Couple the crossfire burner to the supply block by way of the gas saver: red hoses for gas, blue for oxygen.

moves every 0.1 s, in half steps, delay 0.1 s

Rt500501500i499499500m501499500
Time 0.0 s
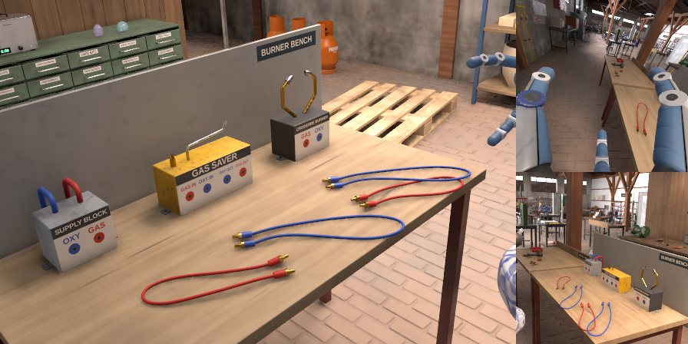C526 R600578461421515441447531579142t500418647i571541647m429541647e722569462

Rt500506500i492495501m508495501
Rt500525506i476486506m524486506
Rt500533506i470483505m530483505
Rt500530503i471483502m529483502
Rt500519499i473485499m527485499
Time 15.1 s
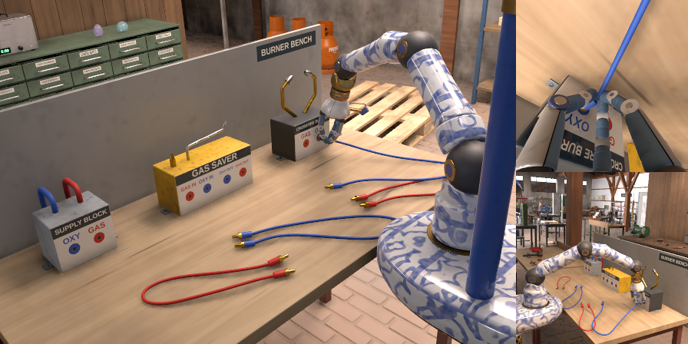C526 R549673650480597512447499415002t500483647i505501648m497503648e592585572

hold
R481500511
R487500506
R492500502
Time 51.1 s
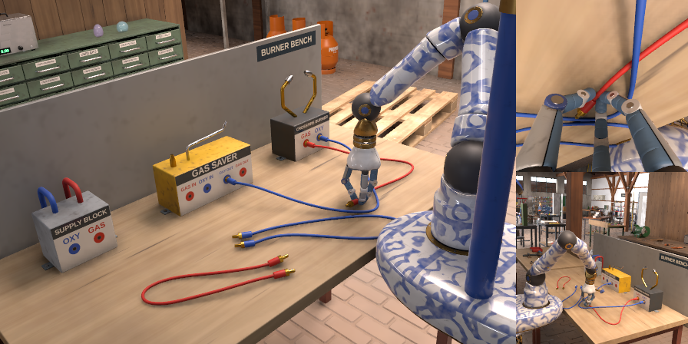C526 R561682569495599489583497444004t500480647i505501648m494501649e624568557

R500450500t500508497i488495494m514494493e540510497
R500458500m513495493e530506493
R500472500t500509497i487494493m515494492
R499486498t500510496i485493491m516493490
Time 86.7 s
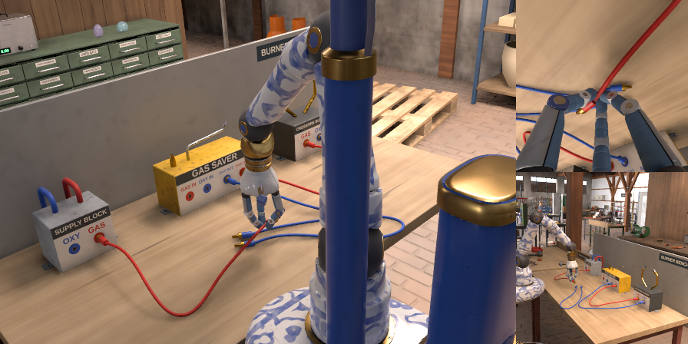C526 R493666520498600505408496540003t500482648i505501649m495502649e531550465

R456502542503438503500t500509496i486494492m514493492
R458504542503440503500t500510495i484493490m515492490
R457504540506440504500t500512494i483492489m517491489e510528550
R455504541506440504500t500511495i484493490m515492490
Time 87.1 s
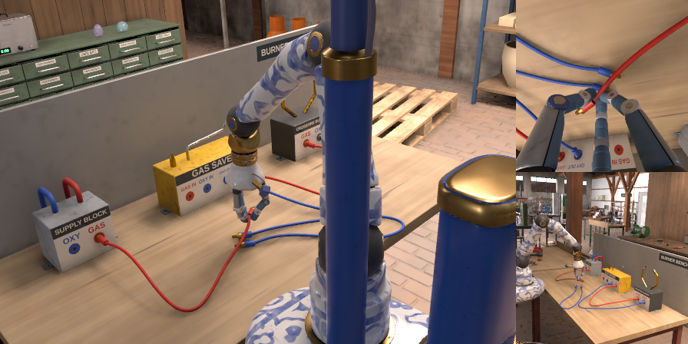C526 R483667530494600505400494494004t500482648i505501649m495502649e532556476

R455504541506440504500t500512495i483492490m517492490
R452506544508440503500t500511496i484493491m515492491
R451506547508442503500t500510496i486494492m514493492
R449508548508444503500t500511495i484492490m515492490
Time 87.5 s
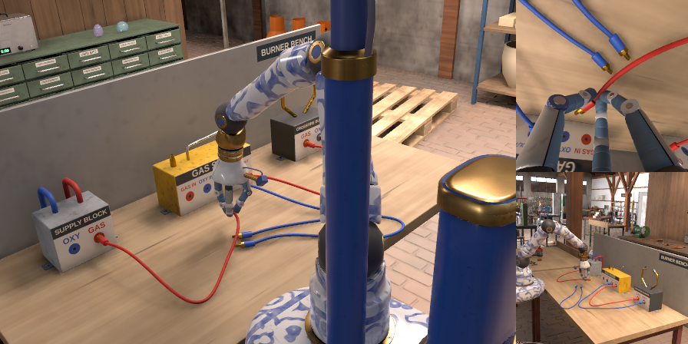C526 R473668540489599506414493450004t500482648i505502649m495502649e533563488

R448512550510448502500t500512494i483491489m517491489
R449514548508456503500t500513494i481491488m518491488
R457516544507464501500t500514493i480490487m520490487
R466512536505480502500
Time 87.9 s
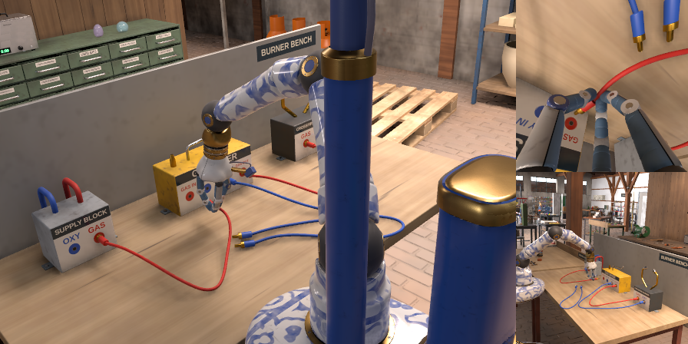C526 R462671550485599506438496422003t500482648i505502649m495502649e530574499

R476506524503494501500
R490500511t500512495i482491489m517491489
R497500503t500509496i486494492m513494492
Rt500508496i488495493m512494493
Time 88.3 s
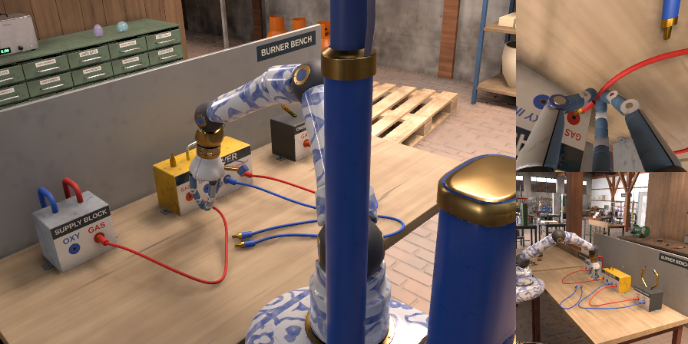C526 R458673555485599507443497418003t500482648i505502649m495502649e526580503

hold
hold
R500498500500498500500
R497498503499494498500
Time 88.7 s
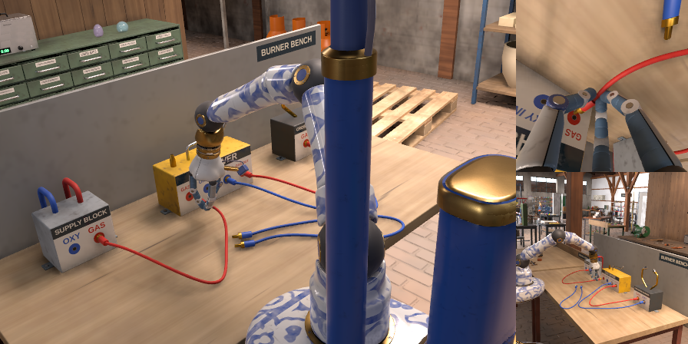C526 R458673555485599507443497418004t500481648i505502649m495501649e526580503

R493498508497490497500
R491498509496488495500
R493498508496488495500
R492498506t500508497
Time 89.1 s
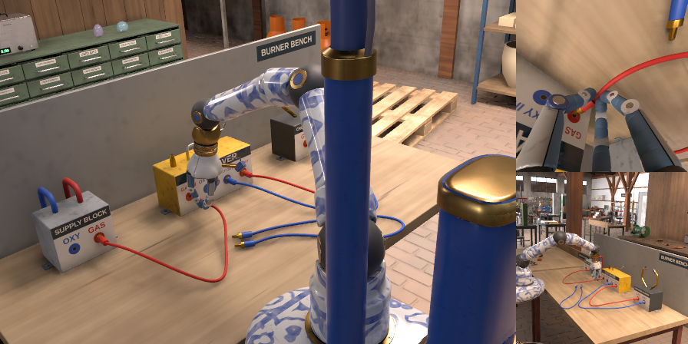C526 R457673556487599503449496414004t500481648i505502649m495501649e524583505

R494500505
R496500506500500500500
R496498506
R495498504
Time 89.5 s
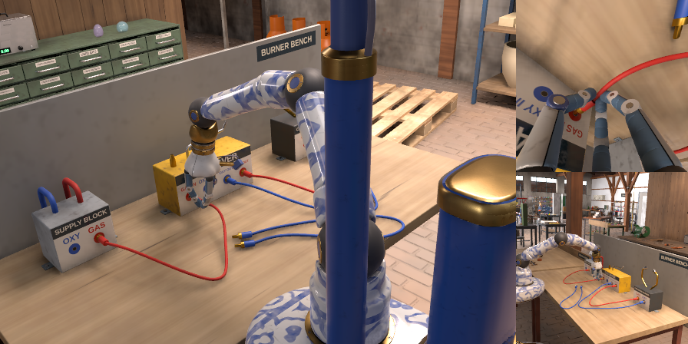C526 R455673558487599502451496413004t500481648i505502649m495501649e522585506

R495500504
hold
Ri487494493
Rt500510496i485493492m514493492
Rt500511495i484492490m516492490
Rt500514493i480490487m519490487
R495500504504500505500t500520490i473486480m527486480
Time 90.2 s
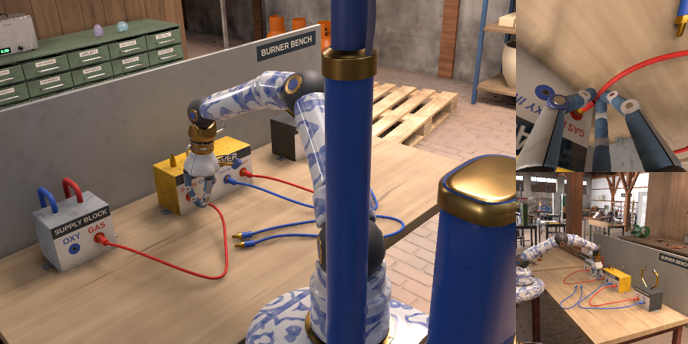C526 R455673558488599502451496413004t500482648i506502649m495502649e521586506

R493500508509500511500t500524487i468483474m531483474
R491498509513500514500i468483473m531483473
R489498509515500513500
R488498512510500508500t500523487
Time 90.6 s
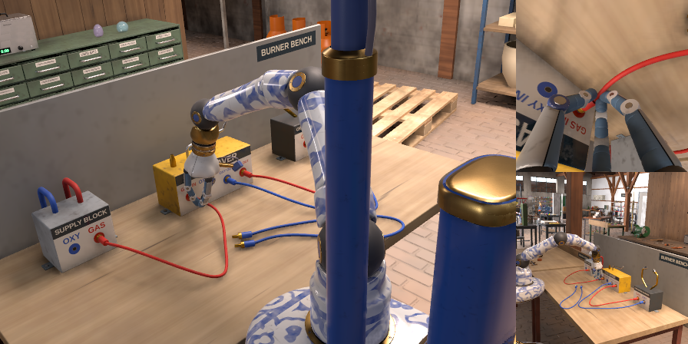C526 R454673559482598508451498413002t500483647i505501649m495501649e524584505

R485498516
R482498517
R483500515
R481500515m530483474
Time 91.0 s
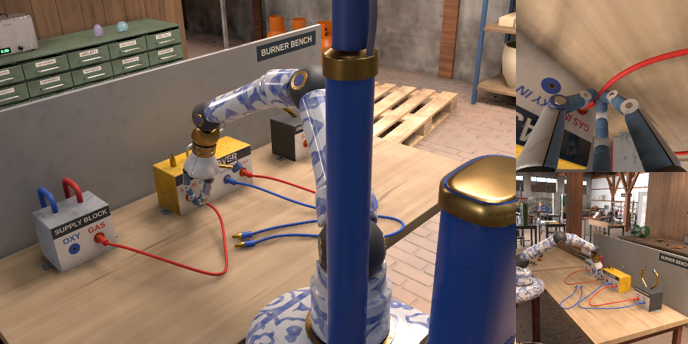C526 R453673561479597511450499413002t500483647i506501649m496502648e524583505

R482500517
hold
R483500515
R487500510
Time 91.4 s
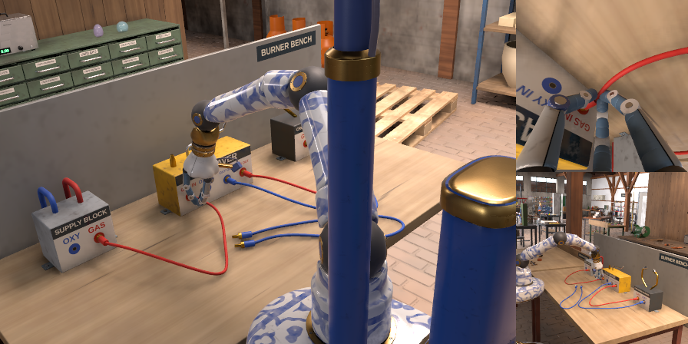C526 R453673561480597511450499413002t500483647i506501649m497502648e523584506

R494500505
R498500501
R501500497
R503500497
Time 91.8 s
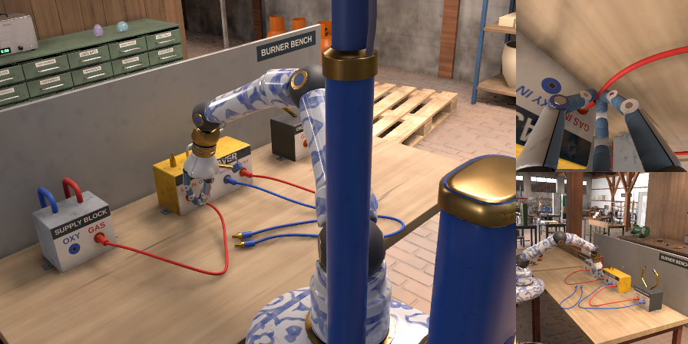C526 R453673561479597512450500413002t500483647i506500649m496502648e524583505

R503500497
hold
hold
Rt500506496i484494489m514493490
Rt500492499i504505501m495504501
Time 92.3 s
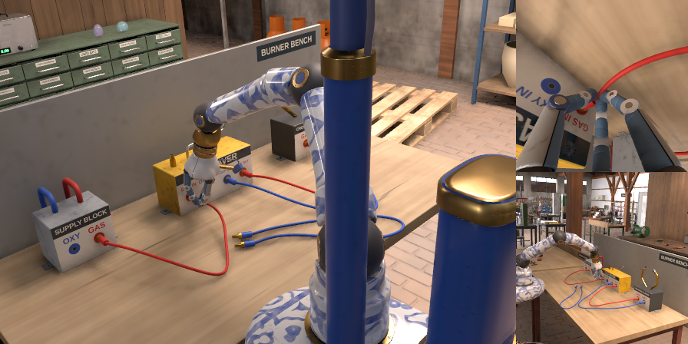C526 R453673560478597512451500413002t500483647i506500649m496501648e525582504

Rt500491499
Rt500490500i503503500m497503500
Ri500501498m500501498
Rm501500498
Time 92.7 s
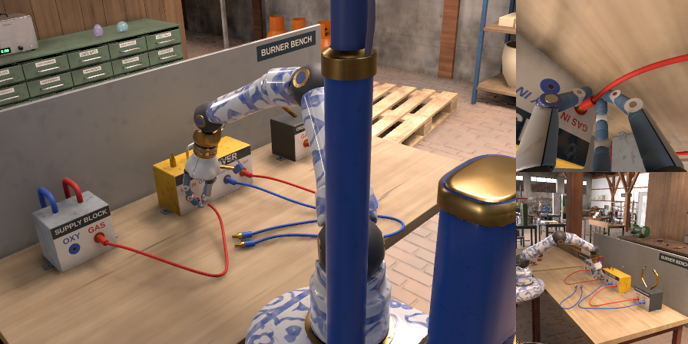C526 R453673560478597512451500413014t500473647i508505649m492504649e525582504

hold
Ri499499499
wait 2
R504488494e510496498
R512478488
